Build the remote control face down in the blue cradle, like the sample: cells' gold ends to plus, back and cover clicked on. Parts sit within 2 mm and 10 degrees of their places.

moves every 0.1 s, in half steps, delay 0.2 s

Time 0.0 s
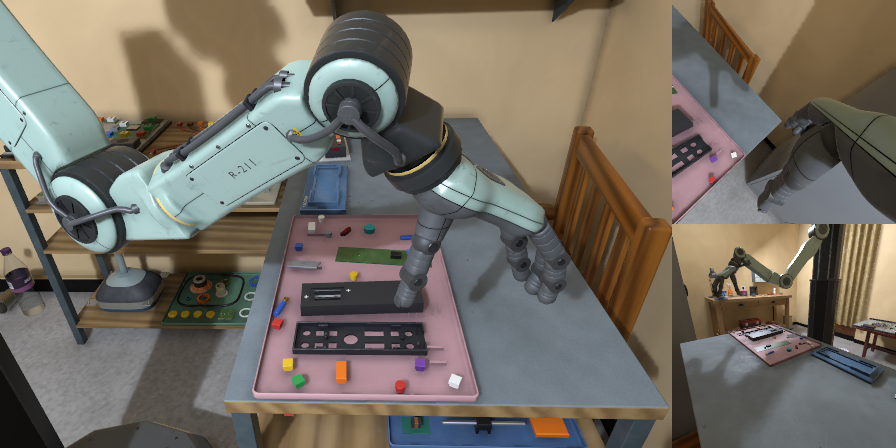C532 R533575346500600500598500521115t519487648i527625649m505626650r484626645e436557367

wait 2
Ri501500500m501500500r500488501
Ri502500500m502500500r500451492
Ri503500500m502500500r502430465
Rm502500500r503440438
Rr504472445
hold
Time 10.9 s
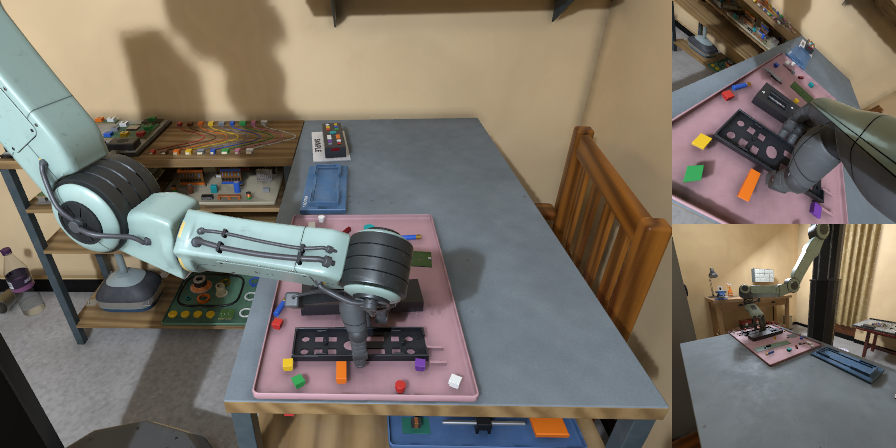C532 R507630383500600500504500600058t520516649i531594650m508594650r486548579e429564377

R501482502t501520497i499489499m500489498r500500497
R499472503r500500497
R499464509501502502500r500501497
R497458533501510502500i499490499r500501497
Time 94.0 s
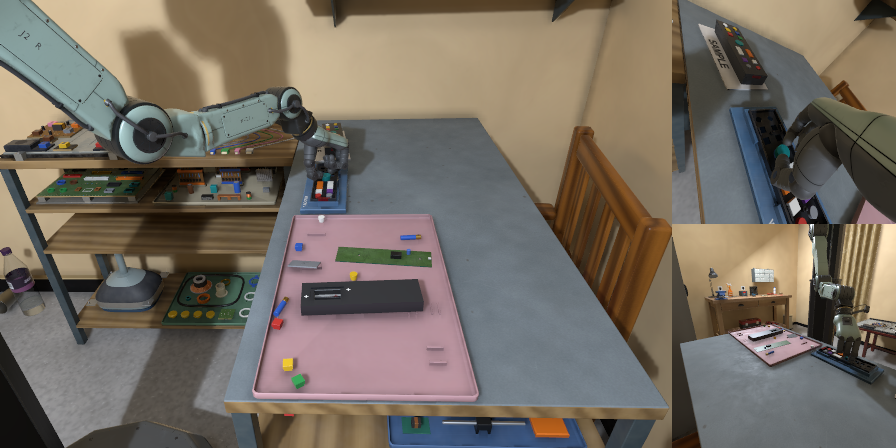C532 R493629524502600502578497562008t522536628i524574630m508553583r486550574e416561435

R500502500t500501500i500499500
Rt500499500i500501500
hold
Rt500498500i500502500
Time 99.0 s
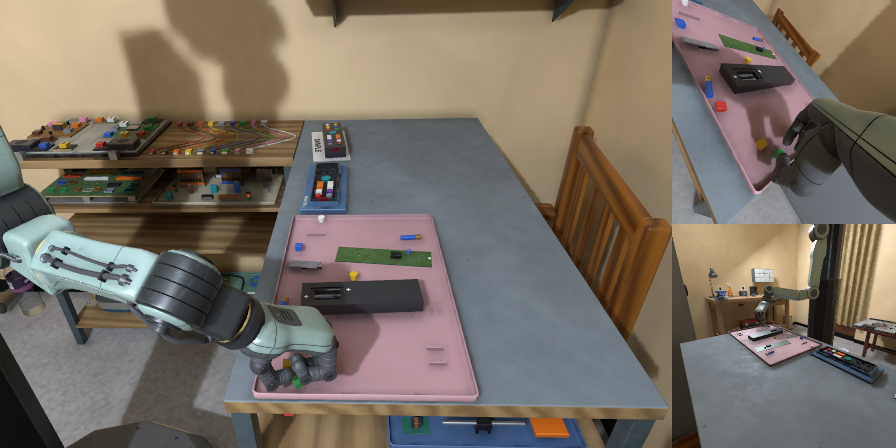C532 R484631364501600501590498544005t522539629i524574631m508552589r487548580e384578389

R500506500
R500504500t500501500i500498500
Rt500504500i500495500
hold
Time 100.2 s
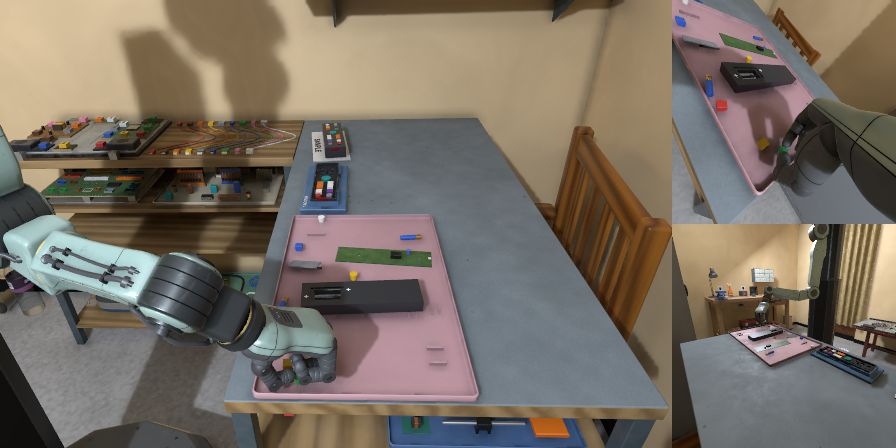C532 R484631364501600501590498544001t522541629i524570630m508552586r487548576e384578390

R505458594500484500500
R505480613500480500500
R504494623500480500500
R504500623502480499500
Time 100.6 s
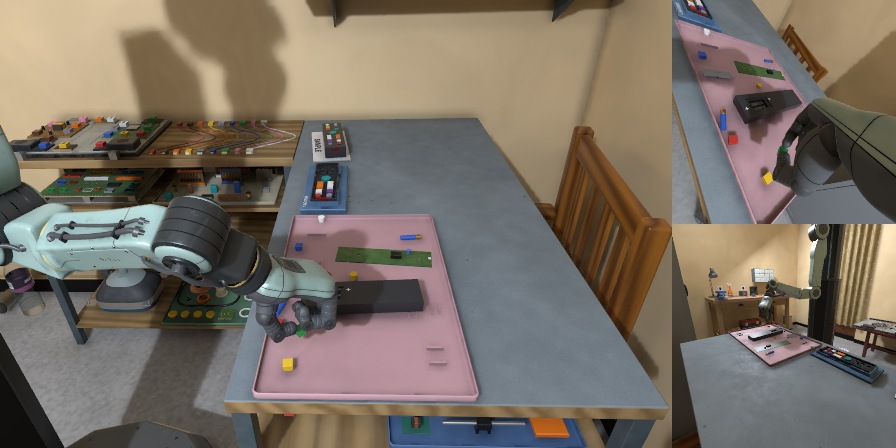C532 R485621381502600500585499553001t522541629i524570631m508552583r487549574e382578391

R506502623502478499500
R506502623503478501500
R506500623504478501500
R506500623504478499500
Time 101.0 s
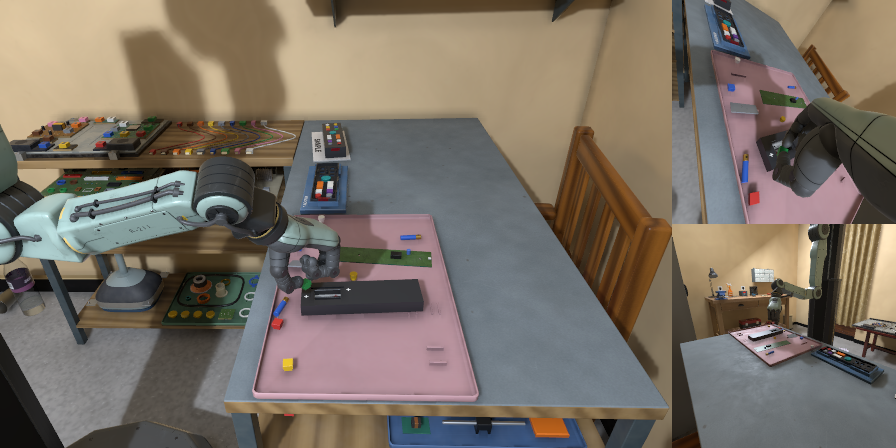C532 R485621408501600499575500566001t522541629i524570631m508552583r487549574e381578392

R504500623502478499500
R504502623502480499500
R507500625504480499500
R507500625504478499500
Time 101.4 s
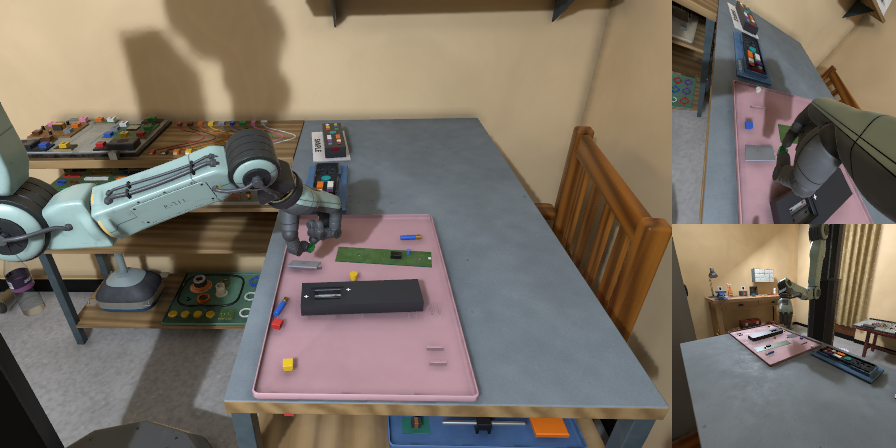C532 R486621435501600500564500577001t522541629i524570631m508552583r487549574e386578393

R506500623502478499500
R506502623503478501500
R506500623503478501500
R506500623502480499500
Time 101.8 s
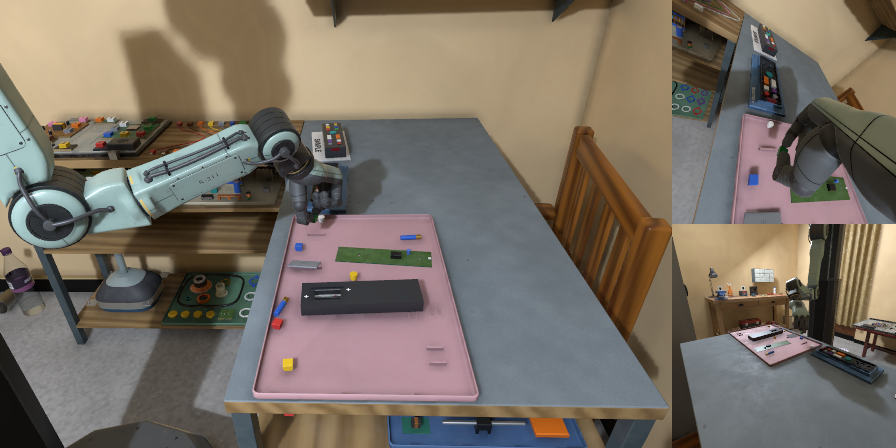C532 R487621462501600500551500586001t522541629i524570631m508552583r487549574e396577399

R507500625504480499500
R507500625504478499500
R506500623502478499500
R506500621502480499500
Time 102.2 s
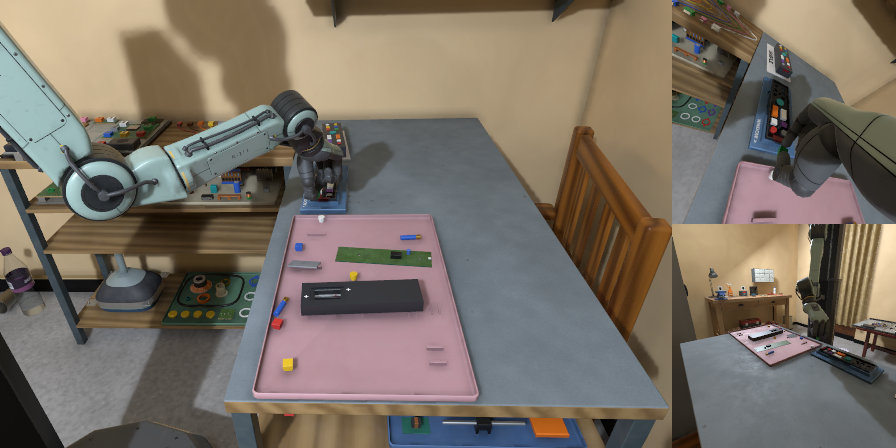C532 R488621489500600501536499593001t522541629i524570631m508552583r487549574e408572410

R506500614502482499500
R507500607502482499500
R506506591504484499500
R505514570504488499500
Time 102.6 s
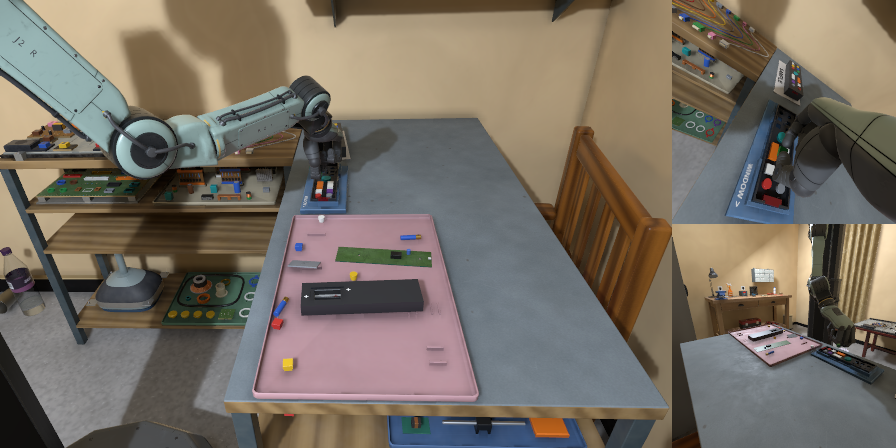C532 R489621515500600500522500598001t522541629i524570631m508552583r487549574e420563426

R504522556502490499500
R504522543502494499500
R502522525502496499500
R501518510
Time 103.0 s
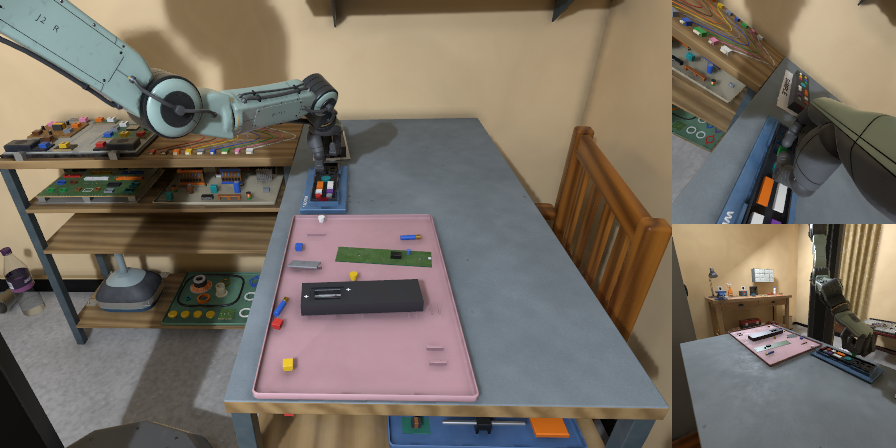C532 R490625530500600501512499599001t522541629i524570631m508552583r487549574e429552439

hold
hold
hold
hold
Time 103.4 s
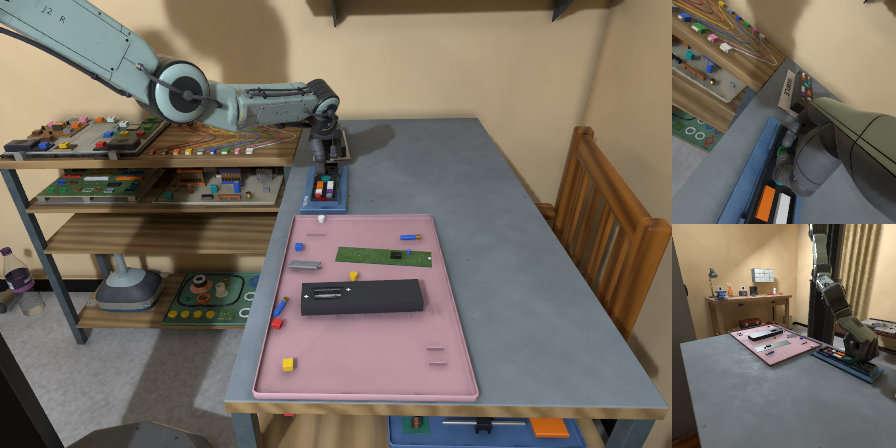C532 R490628532500600501511499599001t522541629i524570631m508552583r487549574e432547443

hold
R502500499499502503500
R501500497498502505500
R502500499498502507500t501503499r500500499
R500504500498504505500
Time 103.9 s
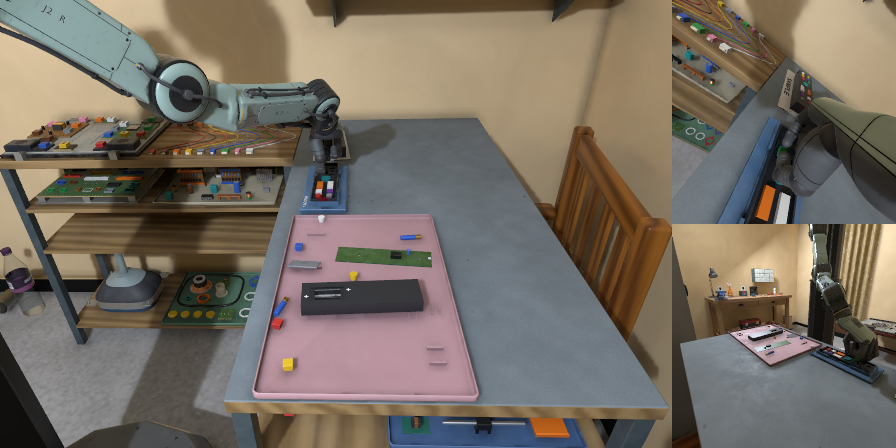C532 R490628532499600501512499599001t522541629i524570631m508552583r487549574e432547443

R500506500497502503500
R500506500
R502504499
R499506498t501502499i500498500
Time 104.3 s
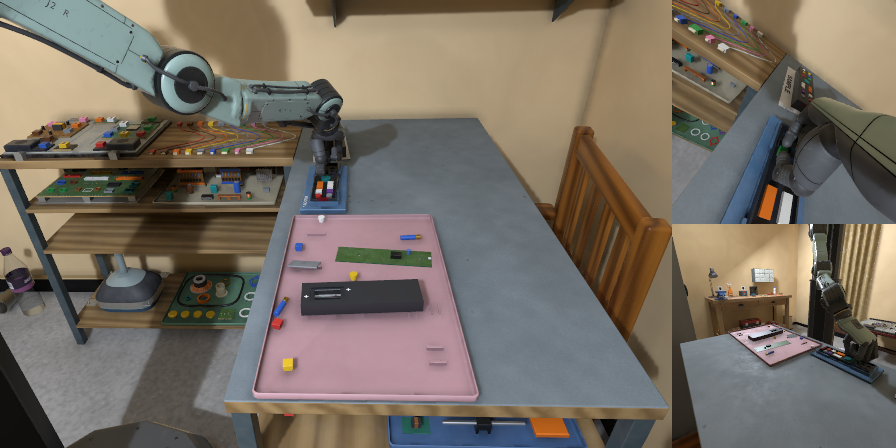C532 R490628532496600499513501599001t522541629i524570631m508552583r487549573e434544445

Rt500501500i500499500
Rt500499500i500501500
hold
Rt500498500i500502500
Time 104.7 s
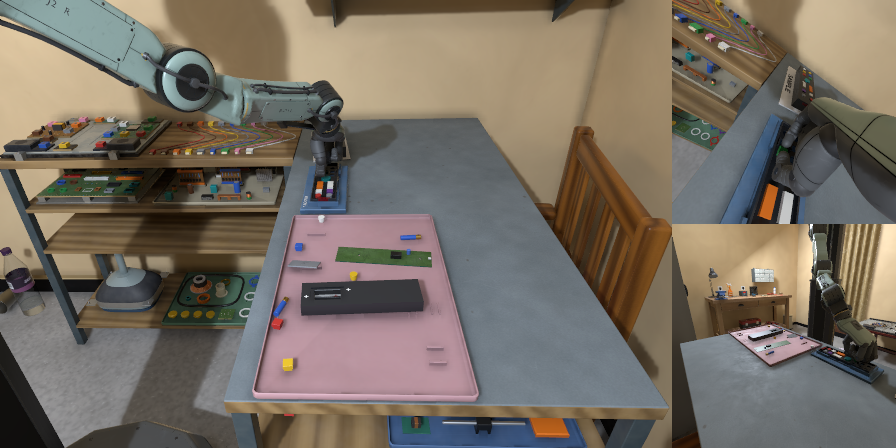C532 R490629532496600499513501599001t523541629i524570631m508552583r487549573e435543446

Rt500498500i500503500m500500503r500500503
Rm500499504r500499504
Rm500500505r500499505
Rm500500504
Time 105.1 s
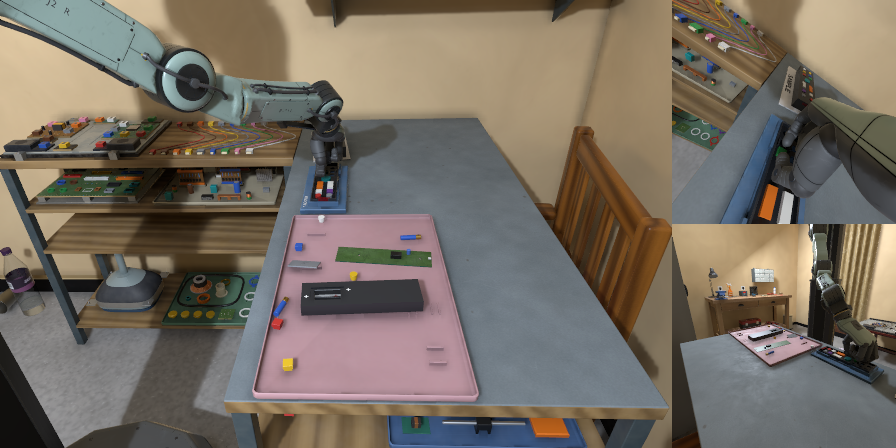C532 R490629532496600499513501599004t522539629i524573631m508552584r487549575e435543446

Rm500501503r500500502
hold
hold
R502484489500504500500
R504470475500508500500
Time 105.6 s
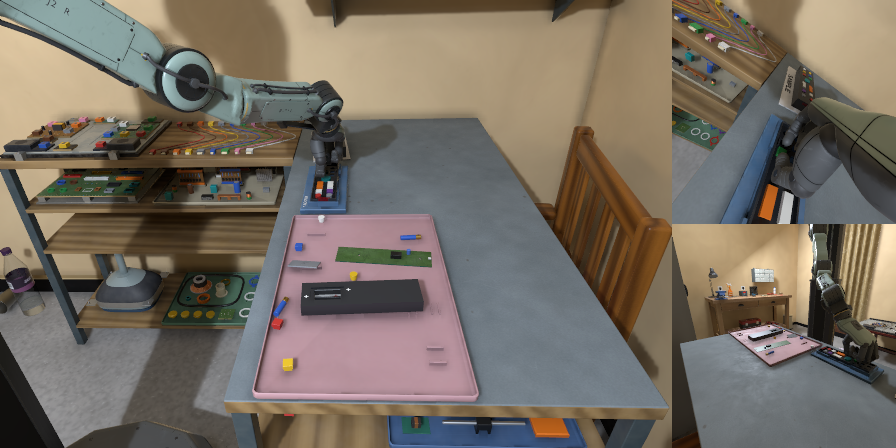C532 R490629532496600499513501599005t522539629i524574631m508552589r487548579e435543446

R506474456500512500500
R507482440500516500500
R508488432500518500500
R513492415500522500500
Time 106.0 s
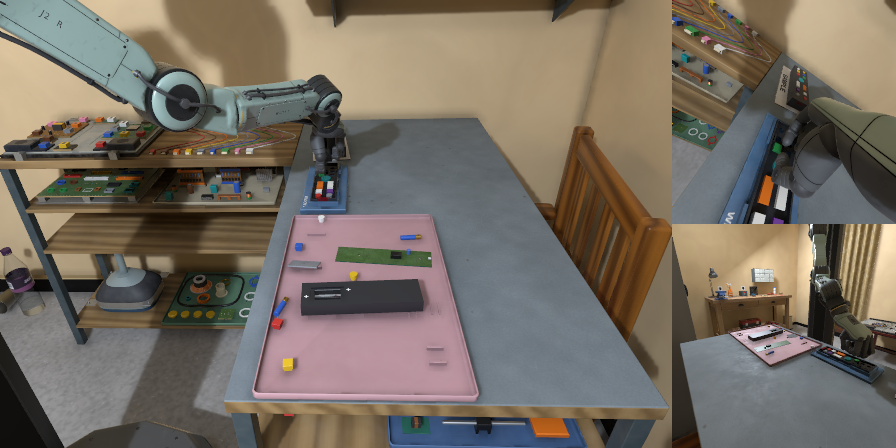C532 R491625527496600500519501598005t522539629i524574631m508553589r487548579e430551439

R517498397499528498500
R517502382499532498500
R517500376499534498500
R518500373499534498500
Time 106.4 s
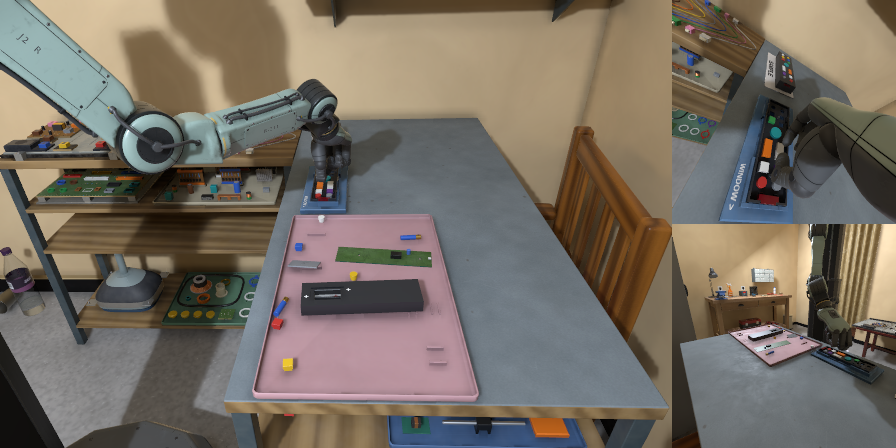C532 R494623509497600501535500594005t522539629i524574631m508553589r487548579e422563425

R518502375500534500500
R520502375498534501500
R520502373497534499500
R520502373497534499500
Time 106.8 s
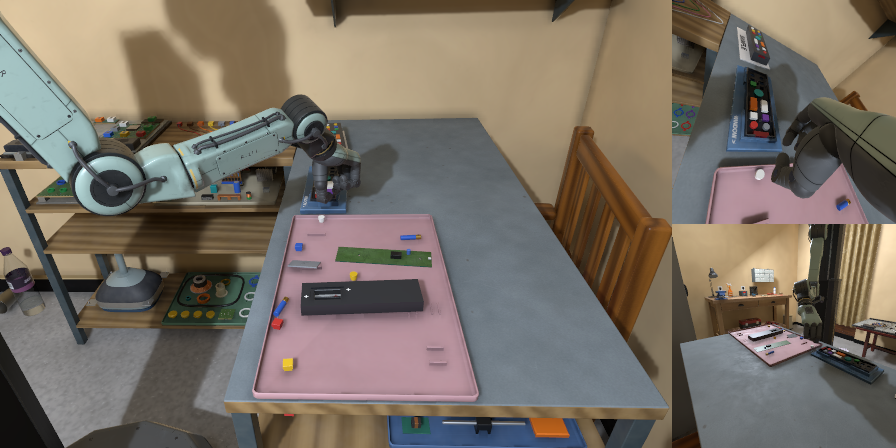C532 R498623481498600503558499581005t522539629i524574631m508553589r487548579e410572410

R518502373497534499500
R520500373497534499500
R520502375497534499500
R518506386497532499500
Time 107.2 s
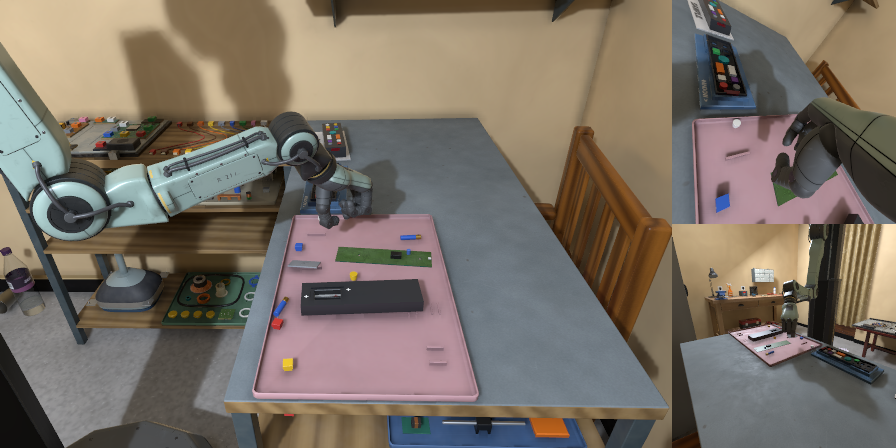C532 R502623454500600503577499564005t522539629i524574631m508553589r487548579e402575400

R514512404497528499500
R509518435496518499500
R505522466496510499500
R502516489
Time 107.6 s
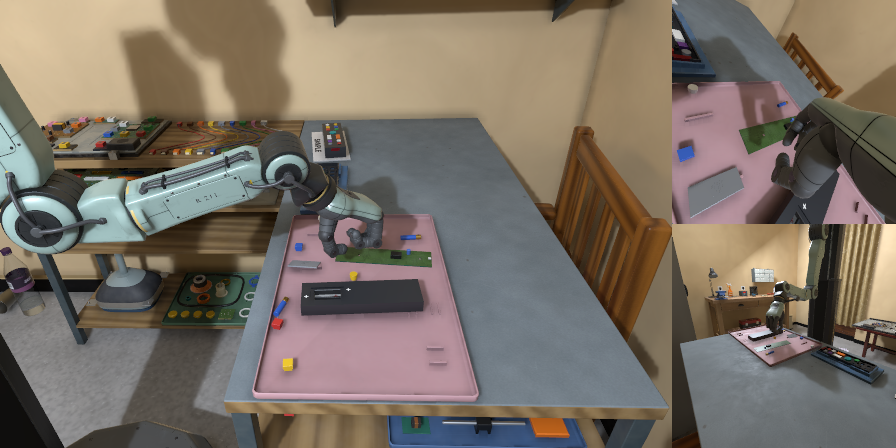C532 R506624429501600502590498544005t522539629i524574631m508553589r487548579e396577395

R501506497
hold
hold
R500506500
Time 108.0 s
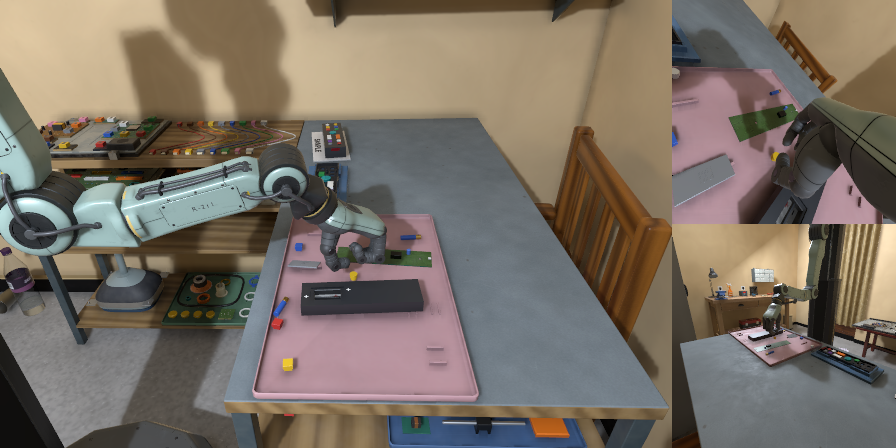C532 R507627425501600501592499540005t522539629i524574631m508553589r487548579e395577395

R502512499
R502518499
R500522500501500497500
R500518500
R499514498500500500500
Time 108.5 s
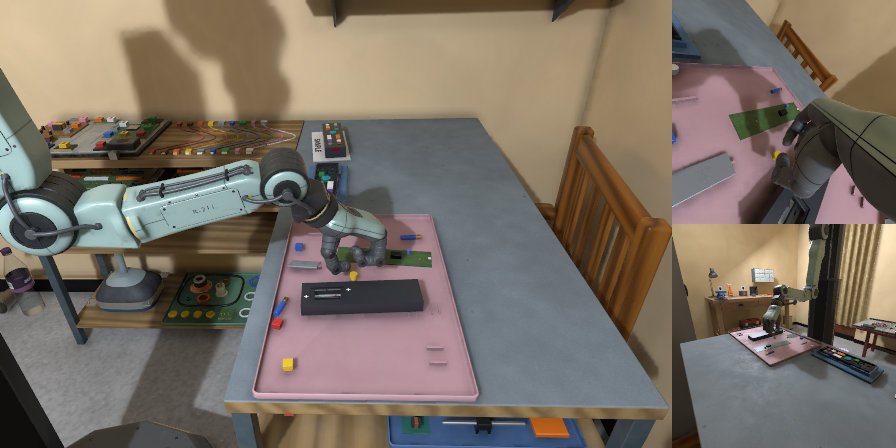C532 R507629425501600500592499540005t522539629i524574631m508553589r487548579e395577395

R500510500
R500506500t500502500i500498500
R500502500t500505500i500495500
Ri500495500
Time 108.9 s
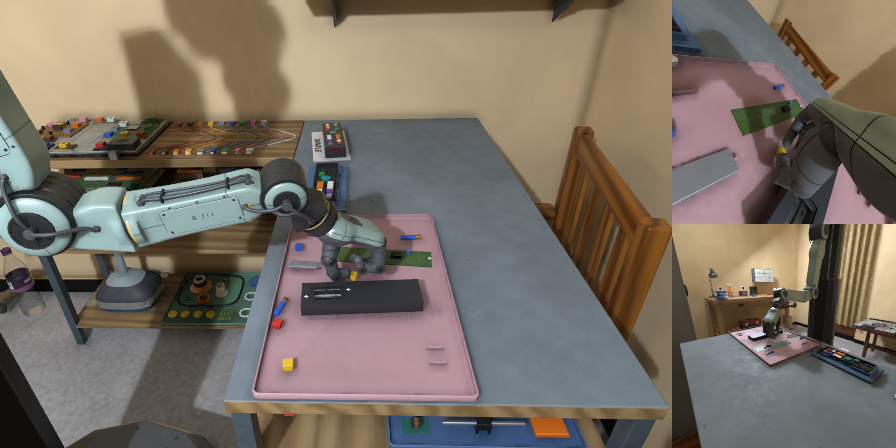C532 R507633425502600501592498540005t522539629i524574631m508553589r487548579e395577395

Rt500504500i501495500
Rt500499499i500499499
Rt500501498i500498498m500500498r500500498
R500500500m500500496r500500497
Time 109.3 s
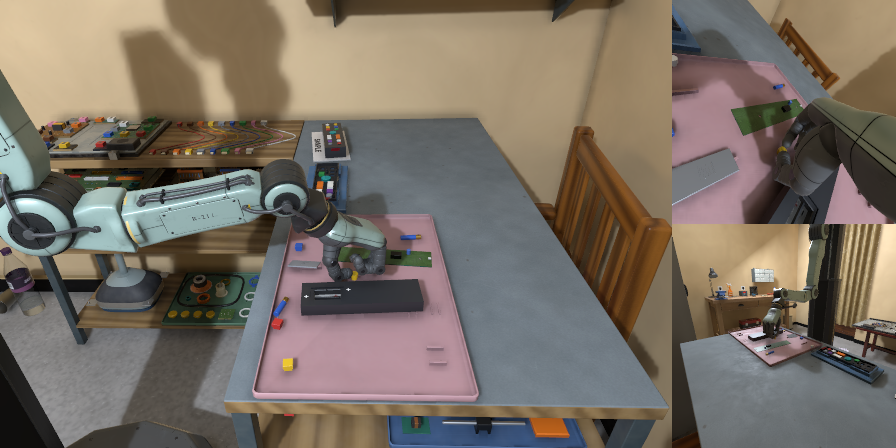C532 R507633424502600501592498540000t522542629i524570631m508553589r487548579e395577395

R500486500t500503499i500497499r500500496
R499468504m500500496
R496452520m500500497r500501498
R495444540r499501498
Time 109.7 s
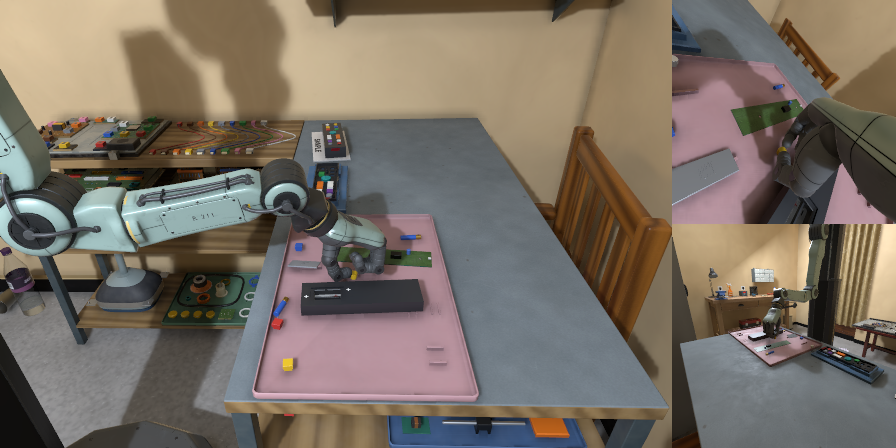C532 R507632425502600501592498540000t522541628i524569630m508553586r487548576e395577395

R492458570
R489478597
R486492613
R485498617
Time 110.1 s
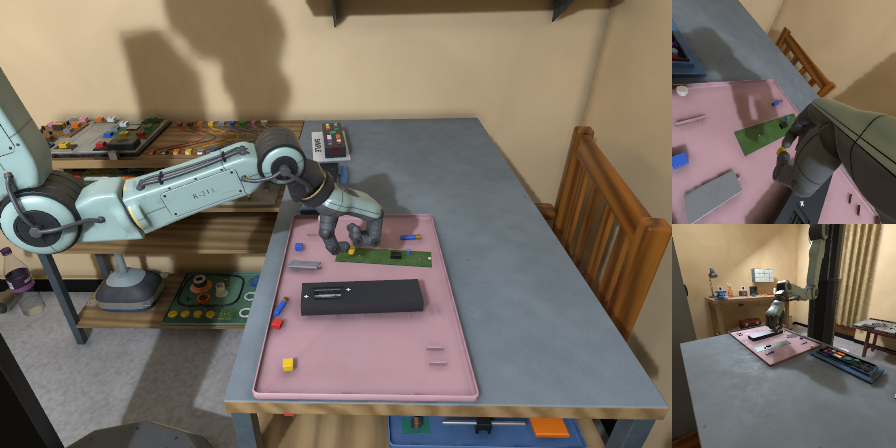C532 R506622433502600501592498540000t522542629i524569631m508553583r486549574e396577396

R483500618
R483500618
R483500618
R485500617
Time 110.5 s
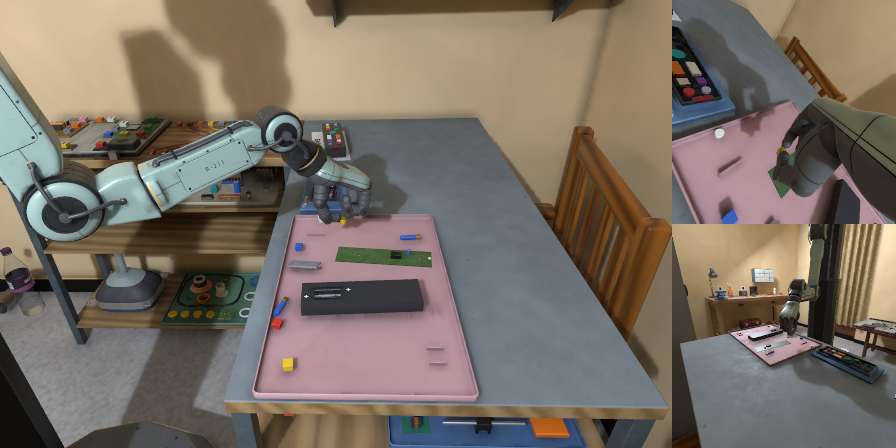C532 R502621459502600500592498540000t522542629i524569631m508553583r486549573e400576403

R485500617
R483500618
R483498618
R485498617
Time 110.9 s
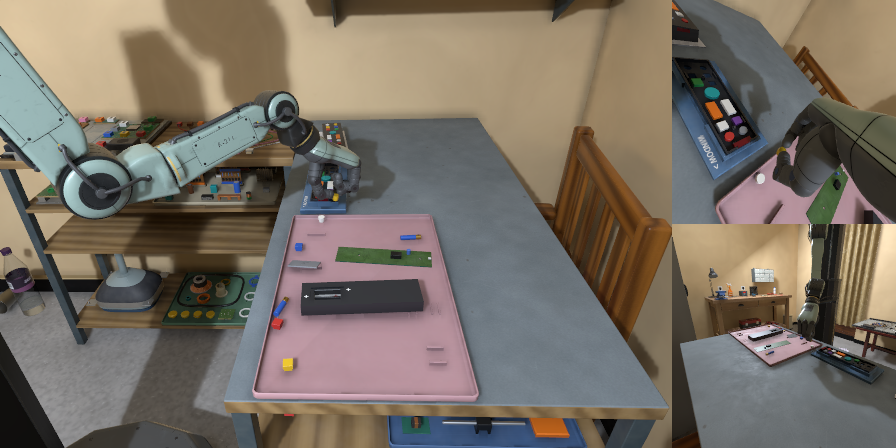C532 R499621485502600500592498540000t522542629i524569631m508553583r486549573e406572414

R485498617
R485500615
R485500611
R485500605
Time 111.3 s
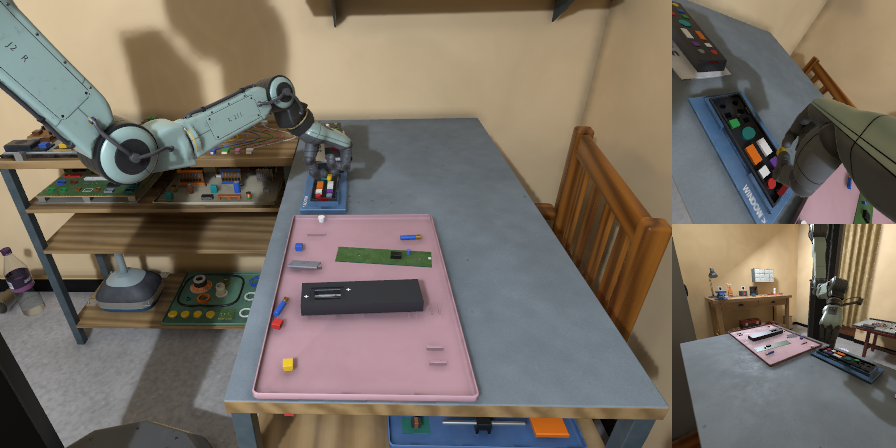C532 R495621511502600500592498540000t522542629i524569631m508553583r486549573e412566430

R489508586
R493518566
R494524551
R497524535
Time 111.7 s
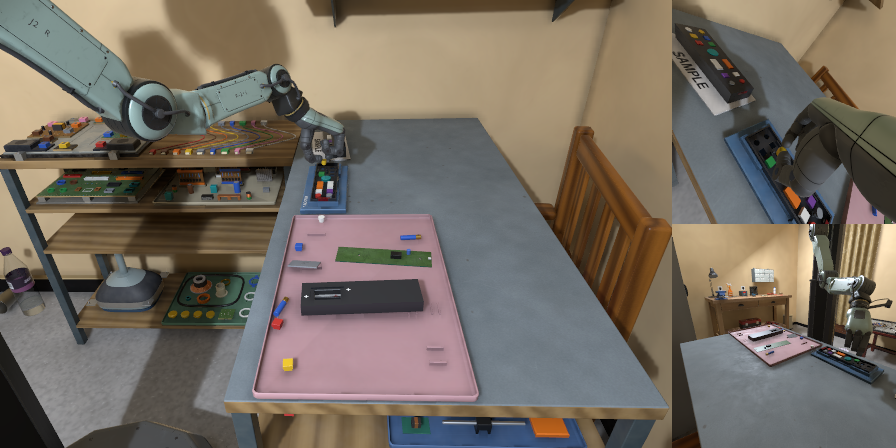C532 R492622534502600500592498540000t522542629i524569631m508553583r486549573e417554447

R498522518
R499514504
hold
R502498499
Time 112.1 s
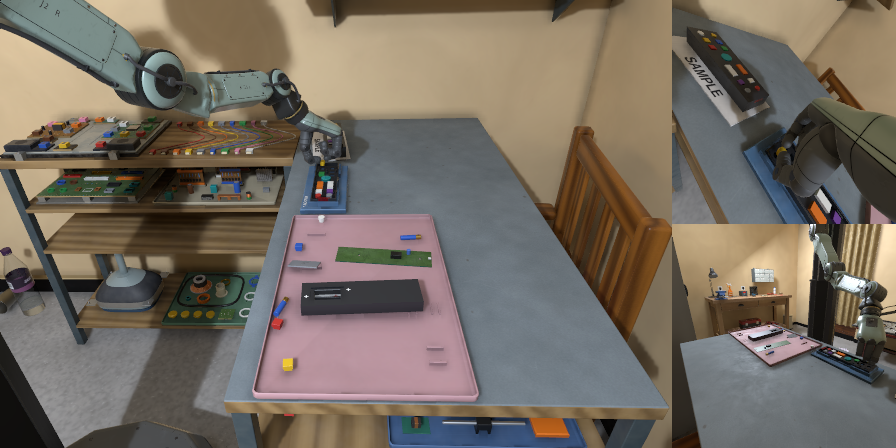C532 R490627542502600500592498540000t522542629i524569631m508553583r486549573e420545456

hold
hold
hold
R501502497
R501504497
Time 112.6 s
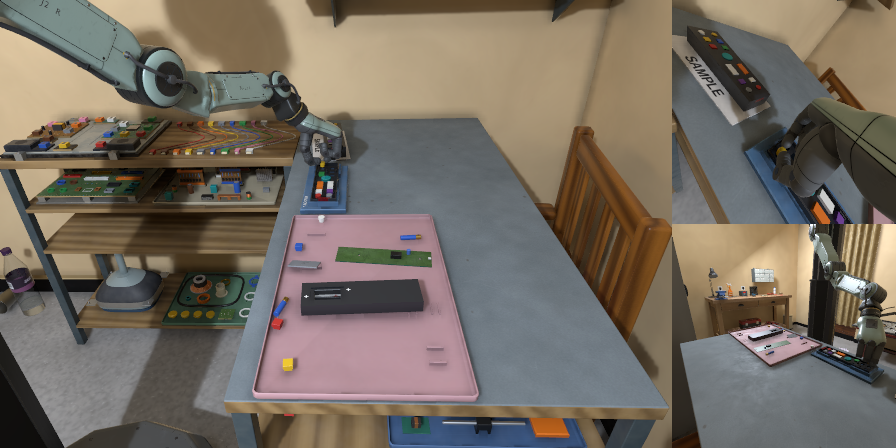C532 R490628543502600501592498540000t522542629i524569631m508553583r486549573e420545456

R501504497
R502504499
R499506498
R499504498t501502499i500498499
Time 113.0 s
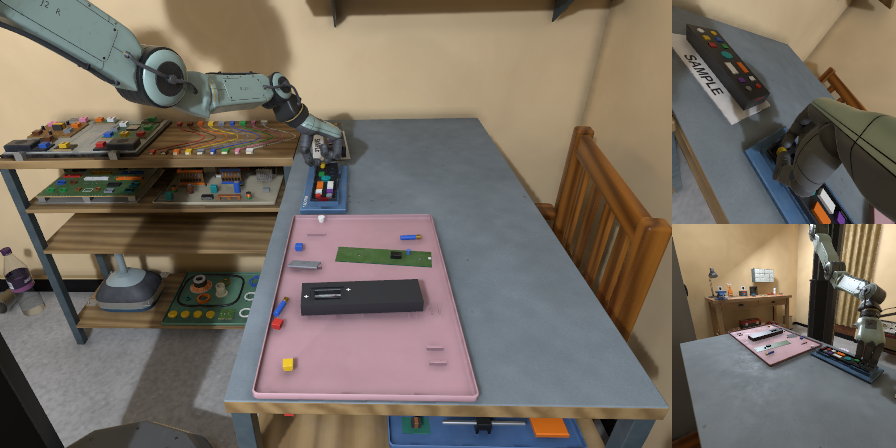C532 R491628542502600501592498540000t522542629i524569631m508553583r486549573e420545456

R500502500t500501500i500499500
R500500500t500499500i500501500
hold
Rt500498500i500502500
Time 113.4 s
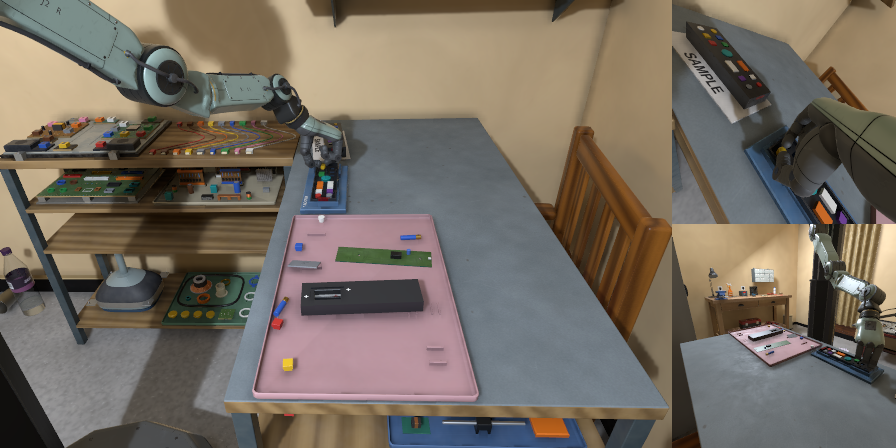C532 R491629542502600501592498540000t522541629i524569631m508553583r486549573e420544457

Rt500497500i499504500m500500502r500500502
Rt500497500i499504500
Rt500497500
hold
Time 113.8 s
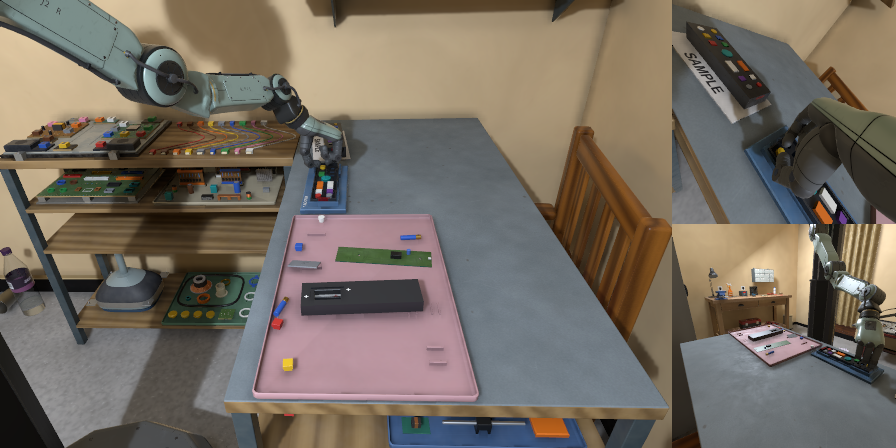C532 R491629542502600501592498540004t522539629i524572631m508553584r486549574e420544457

hold
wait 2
R499484490
R499470479500498500500
R497466467500494500500t500501500m500500502r500499502
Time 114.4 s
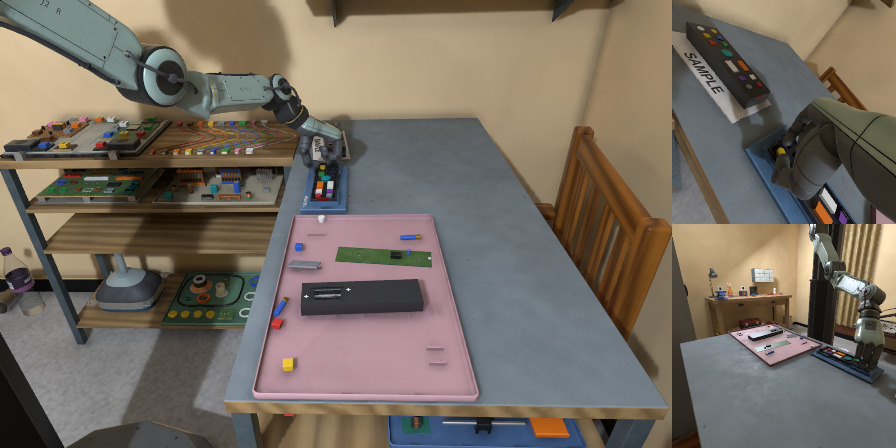C532 R491629542502600501592498540007t522537629i524574631m508553585r486549575e420544457

R494466458500494500500m500500503r500499503
R493466456500494500500r500499503
R493466456498492501500m500500502r500500502
R492472441499490503500m500500502
